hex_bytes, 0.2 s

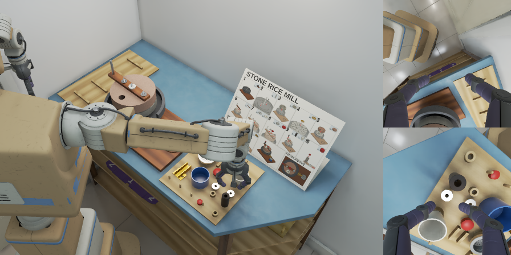R 144 1152 702, 0 100 0, -98 0 18, 40, tips 0 -28 146, 0 28 146. L -586 974 996, -1 100 0, -40 0 92, 61, tips 0 39 146, 0 -39 146. Base. Camera 1229, 0 77 64, 100 0 0

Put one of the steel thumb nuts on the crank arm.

8157F387B800800800B0080080080080080080080080080080080080082B800800800800800800800800800
